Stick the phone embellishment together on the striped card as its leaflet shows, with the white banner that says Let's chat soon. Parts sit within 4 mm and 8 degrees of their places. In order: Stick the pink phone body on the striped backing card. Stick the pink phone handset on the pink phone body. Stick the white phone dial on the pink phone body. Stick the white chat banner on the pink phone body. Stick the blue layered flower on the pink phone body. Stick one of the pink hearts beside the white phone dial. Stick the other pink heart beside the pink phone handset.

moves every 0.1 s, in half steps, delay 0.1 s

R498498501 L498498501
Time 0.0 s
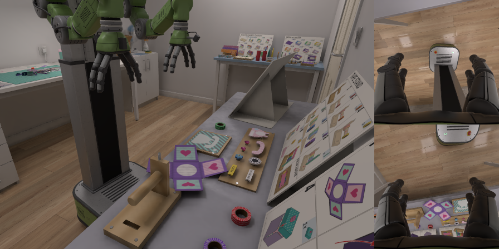C525 R448549430500600500560500580126t518426647i518574647m482574647r482426647e395514479 L495548504500600500440500420126t518574647i518426647m482426647r482574647e450513561

B502498500
L499500503 B507492500
R500500500 B513483500
B519474500
B525467500
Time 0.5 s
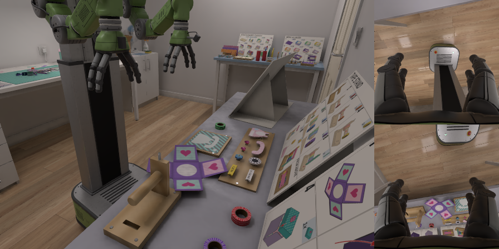C525 R448548423500600499560501580126t518426647i518574647m482574647r482426647e395514471 L495548498500600499440499420126t518574647i518426647m482426647r482574647e451513553

B531461500
B535455500
B538452501
B540449501
B541447500
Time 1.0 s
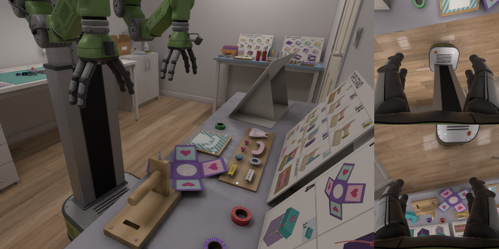C525 R449548391500600500560500580126t518426647i518574647m482574647r482426647e396514439 L496548465500600500440500420126t518574647i518426647m482426647r482574647e451513521

B540448500
B540449500
B538451500
B534456500
B530462500
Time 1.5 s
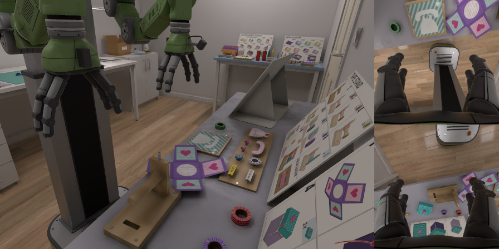C525 R449549356500600500560500580126t518426647i518574647m482574647r482426647e397513405 L496549430500600500440500420126t518574647i518426647m482426647r482574647e452513487

B525468500
R499496509 B519475501
B513483501
B507491500
hold
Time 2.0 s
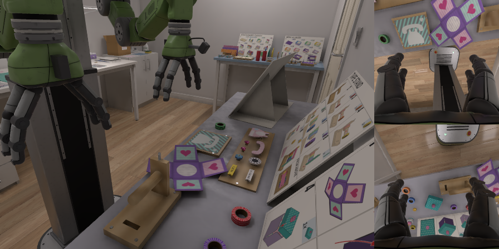C525 R450549340500600500560500580126t518426647i518574647m482574647r482426647e397513390 L496549415500600500440500420126t518574647i518426647m482426647r482574647e452513472

hold
hold
hold
hold
hold
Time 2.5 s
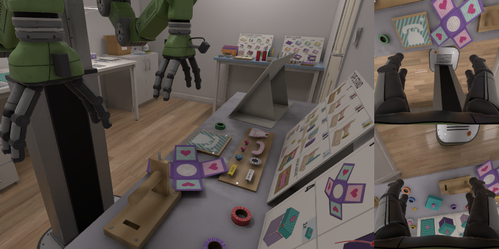C525 R450548341500600500560500580126t518426647i518574647m482574647r482426647e397514390 L497549416500600500440500420126t518574647i518426647m482426647r482574647e452513472

hold
hold
hold
hold
hold
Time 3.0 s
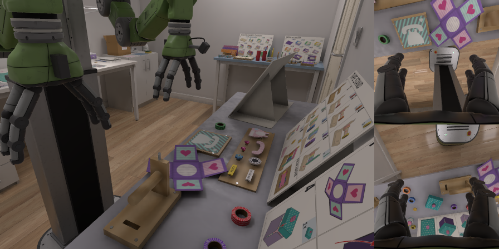C525 R450548341500600500560500580126t518426647i518574647m482574647r482426647e397514390 L497548415500600500440500420126t518574647i518426647m482426647r482574647e452513472

hold
hold
hold
hold
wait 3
L501506504500488500500t500497500i500504500m500504500r500496500
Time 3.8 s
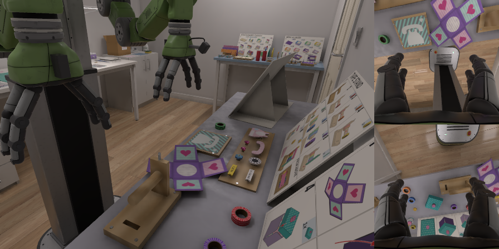C525 R450548341500600500560500580126t518426647i518574647m482574647r482426647e397514390 L497549415500600500440500420126t518574647i518426647m482426647r482574647e452513472

L503514509500476500500t500491500i500509500m500509500r500491500
L509524514500460500500t500488500i500512500m500512500r500488500
L516530516500448500500t500490500i500511500m500511500r500489500e499524503
L526536519500442500500t500493500i500511500m500511500r500489500e501518502
L533538522500442500500t500494500i500511500m500511500r500489500
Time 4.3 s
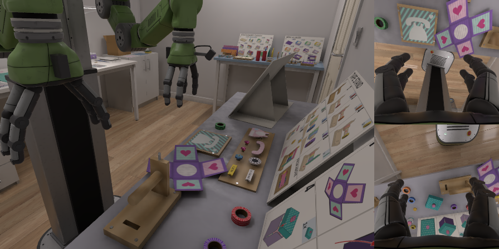C525 R450548341500600500560500580126t518426647i518574647m482574647r482426647e397514390 L502557419499600500482500402099t518559647i518444647m482444647r482556647e452519472

L540534522499442498500t500495500i500511500m500511500r500489500e506512498
L543532519501442497500t500494500i500511499m500511499r500489499e507502495
L545530518499442498500t500493499i500511494m500511494r500489494
L545528518499442498500t500492499i500512489m500512489r500488489
L546526518501442497500t500491499i500513486m500513486r500487486
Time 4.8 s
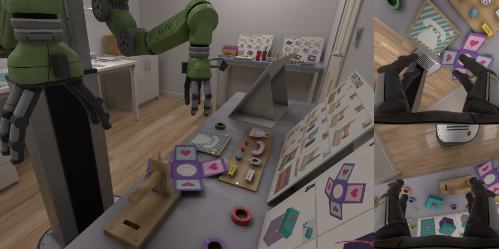C525 R450549341500600500560500580126t518426647i518574647m482574647r482426647e397514390 L513565424499600500531500405072t518549646i518461641m482461641r482539641e455523470

L548526517501442497500t500491495i500507492m500507492r500493492
L550524516499442498500t500491491i500503494m500503494r500497494
L550520516500442500500t500490488i500502497m500502497r500498497
L550520514500442500500t500489493i500502499m500502499r500498499
L550520514499442498500t500489499i500514495m500514495r500486495
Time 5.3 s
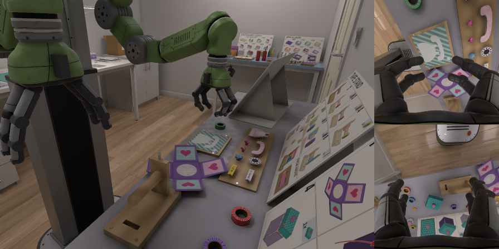C525 R450548341500600500560500580126t518426647i518574647m482574647r482426647e397514390 L528572428499600500580501440044t518531634i518470631m482470631r482530631e464528466

L550518514501442497500t500502500i500501500m500501500r500499500
L551518514501444497500t500502496i500497501m500497501r500503501
L551518514499444498500t500501496i500496501m500496501r500504501
L551516514499442498500t500498497i500497501m500497501r500503501
L553516513501442497500t500499499
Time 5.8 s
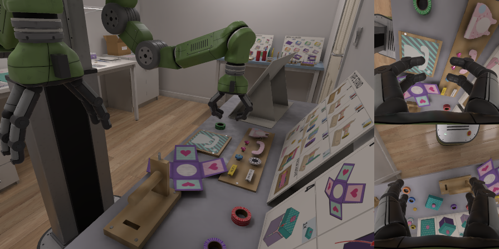C525 R450548341500600500560500580126t518426647i518574647m482574647r482426647e397514390 L541577431499600500599501486042t518530631i518472630m482472630r482528630e474531463

L553516511501442497500
L553514511499442498500i500499500m500499500r500501500
L553514511499442498500
L553514511499440498500
L551514512499442498500
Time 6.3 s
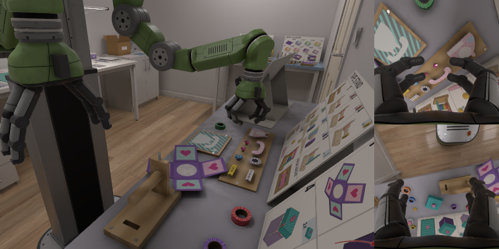C525 R450548341500600500560500580126t518426647i518574647m482574647r482426647e397514390 L557582434499600500591501541044t518530631i518470631m482470631r482530631e486531461

L553514511499442498500
L553514511501442497500
L553514511501442497500
L552512509499444498500
L547510507499454498500
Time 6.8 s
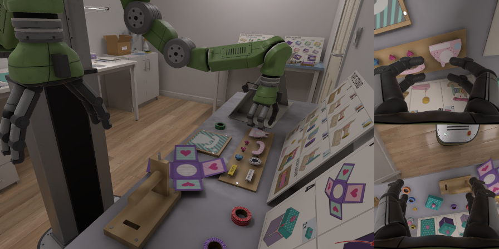C525 R450548341500600500560500580126t518426647i518574647m482574647r482426647e397514390 L572587437499600500557500582044t518530631i518470631m482470631r482530631e498526459

L540508505499470498500
L529506505499484498500
L518504504
hold
L500498500
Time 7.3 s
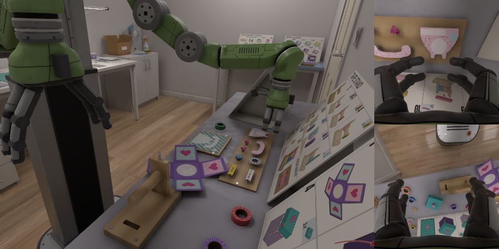C525 R450548341500600500560500580126t518426647i518574647m482574647r482426647e397514390 L579589438499600500544500590044t518530631i518470631m482470631r482530631e505522459

hold
hold
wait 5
L496496501
hold
hold
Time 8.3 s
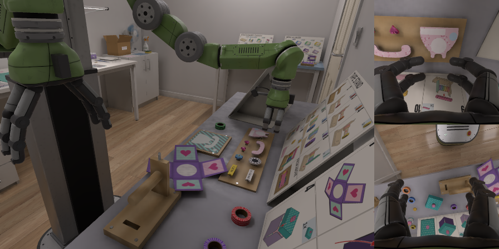C525 R450548341500600500560500580126t518426647i518574647m482574647r482426647e397514390 L579588438500600500544500590044t518530631i518470631m482470631r482530631e505522459

hold
L501508502
L503520503
L503526503
L501524502499502498500
L498520501
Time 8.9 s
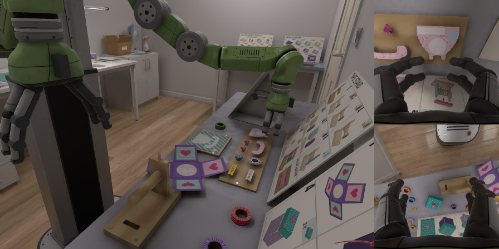C525 R450548341500600500560500580126t518426647i518574647m482574647r482426647e397514390 L580593438500600500544500590044t518530631i518470631m482470631r482530631e506522459

L498512501
L498508501
L498506501
hold
hold
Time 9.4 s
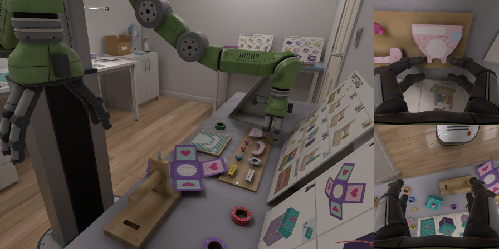C525 R450548341500600500560500580126t518426647i518574647m482574647r482426647e397514390 L580596438500600500545500589044t518530631i518470631m482470631r482530631e506522459

hold
Lt500493500i500506500m500506500r500494500
Lt500488500i500511500m500511500r500489500
Lt500488500i500512500m500512500r500488500
Lt500495500i500512500m500512500r500488500
L496500499t500503498i500504498m500500499r500500499
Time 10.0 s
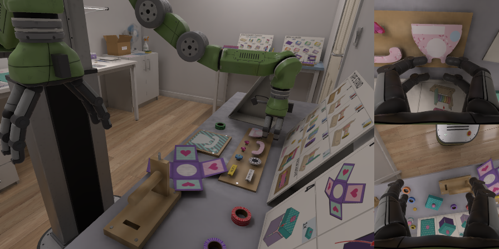C525 R450548341500600500560500580126t518426647i518574647m482574647r482426647e397514390 L580596438500600500545500589031t518523633i518476633m482482631r482518631e506522459

Lt500501496i500507495m500500497r500500497
Lt500497496i500509494m500502497r500498497
Li500507496m500504497r500496497
L498498501500500500500t500491498i500510497m500507498r500493498
hold
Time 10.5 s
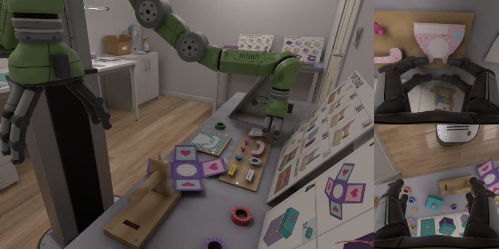C525 R450548341500600500560500580126t518426647i518574647m482574647r482426647e397514390 L580597438500600500545500589031t518525630i518478631m482486627r482514627e506522459

hold
Li500512495m500501500r500499500
hold
L496496501
L496490501
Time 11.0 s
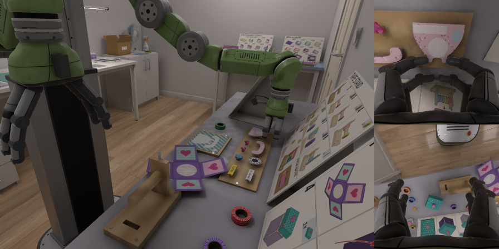C525 R450548341500600500560500580126t518426647i518574647m482574647r482426647e397514390 L580596438500600500545500589030t518524631i518478632m482489627r482511627e506522459

L494482500
L484474497
L464474494
L442476486
L421480481
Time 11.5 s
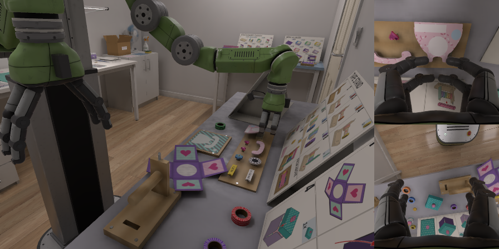C525 R450548341500600500560500580126t518426647i518574647m482574647r482426647e397514390 L573591437501600500545500589029t518524632i518478632m482489627r482511627e498527459

L408484479
L401490478
L398496476
L397502477
L397508477
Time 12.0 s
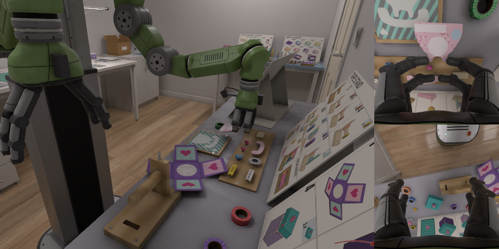C525 R450548341500600500560500580126t518426647i518574647m482574647r482426647e397513390 L547588431501600500545500589029t518524632i518478632m482489627r482511627e476537462

L408512479
L422514483
L442516486
L464518494
L484514497
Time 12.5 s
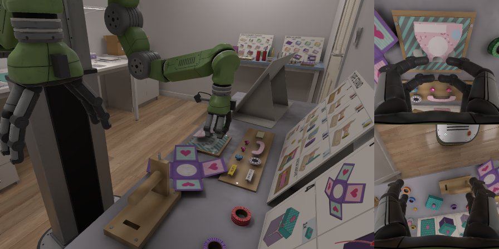C525 R450548341500600500560500580126t518426647i518574647m482574647r482426647e397514390 L528592427501600500545500589029t518524632i518478632m482489627r482511627e463541466

L494506500
hold
hold
hold
hold
L501508497500498500500
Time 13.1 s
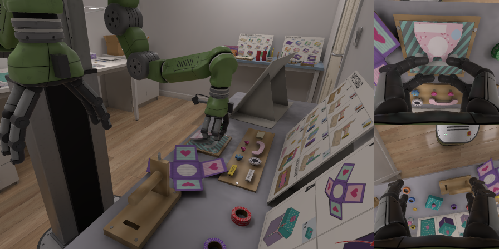C525 R450548341500600500560500580126t518426647i518574647m482574647r482426647e397514390 L528593426500600500545500589029t518524632i518478632m482489627r482511627e463541467

L504518494
L502518495
L500512500
L499508503
L499504503
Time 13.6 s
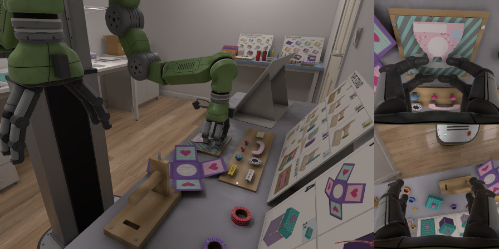C525 R450548341500600500560500580126t518426647i518574647m482574647r482426647e397514390 L529597426500600500544500590029t518524631i518478632m482489627r482511627e463541466

hold
L498502501
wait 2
Lt500496498i500506497
L498504501t500500501i500501500
Lt500501500i500499500m500499500r500501500
Lt500502500i500498500m500498500r500502500
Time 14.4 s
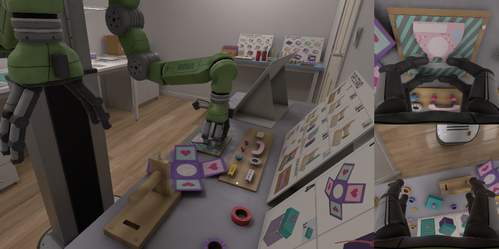C525 R450549341500600500560500580126t518426647i518574647m482574647r482426647e397514390 L529598425500600500544500590030t518524632i518478631m482489627r482511627e463541466

Lt500503500i500497500m500497500r500503500
Lt500503500i500496500m500496500r500504500
Lt500508499i500491500m500487502r500513502
L499498503t500509501i500490500m500485503r500515503
L498490501t500504501i500491500
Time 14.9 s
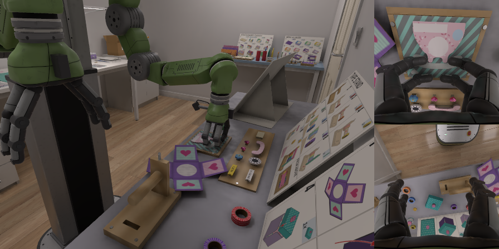C525 R450548341500600500560500580126t518426647i518574647m482574647r482426647e397514390 L528598426500600500544500590043t518531631i518472631m482480628r482520628e463542466

L496484501t500498500i500495500m500493502r500507502
L486486507t500496499i500501499
L475492513i500504500m500498501r500502501
L469500515i500504500
L473504514
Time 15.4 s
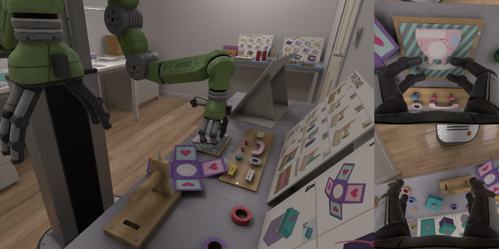C525 R450549341500600500560500580126t518426647i518574647m482574647r482426647e397514390 L525595427500600500544500590046t518530631i518469631m482471630r482529630e459542469

L484506508
L494508502
L500508500
L500508500
hold
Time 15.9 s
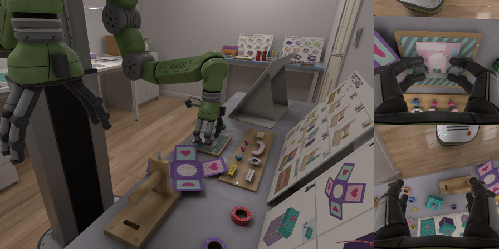C525 R450549341500600500560500580126t518426647i518574647m482574647r482426647e397514390 L522597428500600500544500590044t518530630i518471630m482470631r482530631e458542470

hold
Li500499501
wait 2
L497498503t500494500i500504501m500505500r500495500
L499488503i500506501
L506478500500510500500i500505500m500505500r500495500
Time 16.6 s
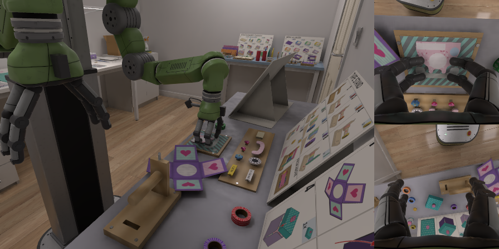C525 R450549341500600500560500580126t518426647i518574647m482574647r482426647e397514390 L522596429500600500544500590036t518526630i518473631m482474631r482526631e458542470

L516474497500524500500t500498500i500505500m500505500r500495500
L531474491500540500500t500498500i500505500m500505500r500495500
L546476486500554500500t500498500
L559478481500560500500t500497500
L563484480500560500500t500501500
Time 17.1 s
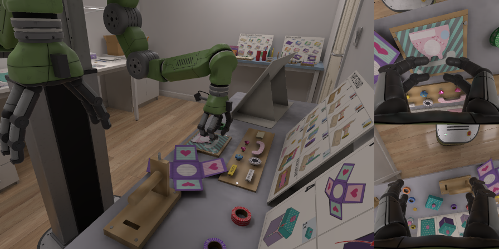C525 R450548341500600500560500580126t518426647i518574647m482574647r482426647e397514390 L531591426500600500572500570027t518523630i518480631m482479631r482521630e467539464

L563488480500560500500t500499499i500505498m500505498r500495498
L564490482499560498500t500501500i500501500m500501500r500499500
L564492482499558498500t500497500i500503499m500503499r500497499
L563496480499558498500i500498501m500498501r500502501
L563500480499560498500
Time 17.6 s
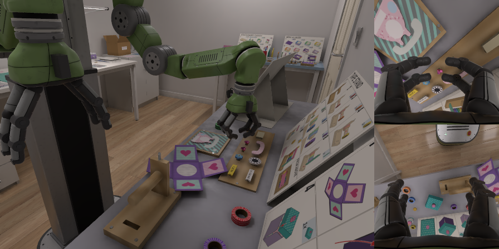C525 R450548341500600500560500580126t518426647i518574647m482574647r482426647e397514390 L549588420499600501598501520022t518521630i518482630m482482630r482518630e483532456

L561504481497560499500
L553508483497560499500
L542510487499558498500i500499500
L525512493499546498500
L510510499499530498500
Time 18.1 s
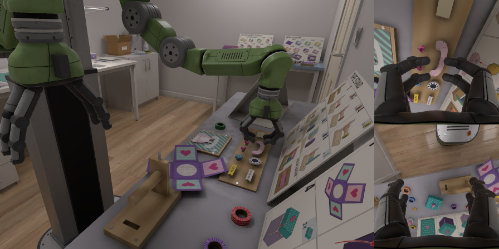C525 R450549341500600500560500580126t518426647i518574647m482574647r482426647e397514390 L563591415499600501594501465023t518520630i518480631m482480630r482520630e496525451

L502506499499516498500
hold
hold
hold
hold
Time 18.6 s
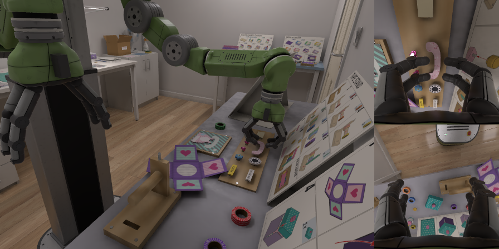C525 R450548341500600500560500580126t518426647i518574647m482574647r482426647e397514390 L564592415500600501590501456024t518520630i518480631m482480630r482520630e496525450

L500508500497500499500
L502516499
L502518499
L500512500
L496510501
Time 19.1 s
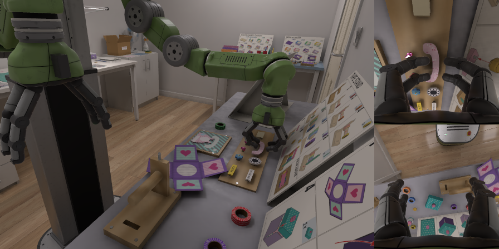C525 R450548341500600500560500580126t518426647i518574647m482574647r482426647e397514390 L565596415500600500590500456024t518520630i518480631m482480630r482520630e497525450

L498506501
L498502501
hold
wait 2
Lt500495500i500505500m500505500r500495500
L498498501500502500500
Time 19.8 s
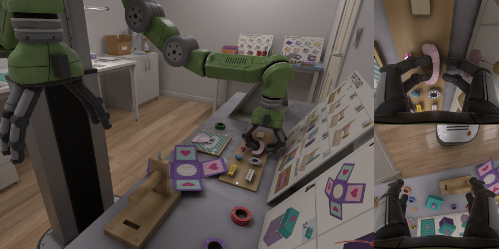C525 R450548341500600500560500580126t518426647i518574647m482574647r482426647e397514390 L565597415500600499590500456023t518519630i518480631m482480630r482519630e497525450

Li500505500m500505500r500495500
Lt500497500i500505500m500505500r500495500
Li500505500m500502500r500495500
Lt500497500i500500499m500499500r500496500
Lt500497500i500499499m500499499
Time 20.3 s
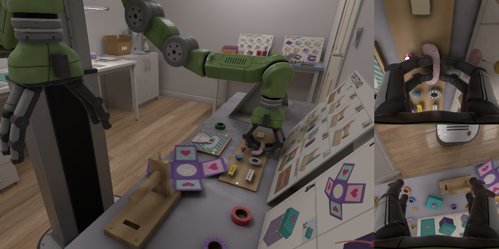C525 R450548341500600500560500580126t518426647i518574647m482574647r482426647e397514390 L565597415500600499589500455011t518513630i518486631m482486631r482512631e497525450

Lt500501500i500502499m500502499r500499499
Lt500500499i500506498m500506498r500496498
Lt500498498i500509496m500509496r500493496
Lt500495497i500511494m500512494r500489494
hold
